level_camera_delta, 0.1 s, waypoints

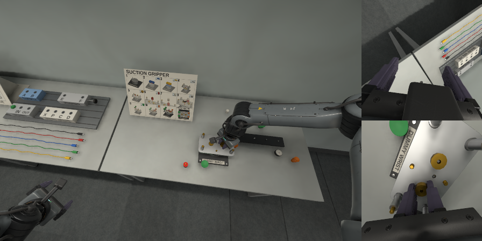R 223 738 267, 0 100 0, -51 0 86, 23. L -454 605 23, -32 88 35, -64 -47 61, 94. Base. Camera 848, 0 87 49, 100 0 0

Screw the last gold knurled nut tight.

R500501501500523500477 L501499501 B501500500
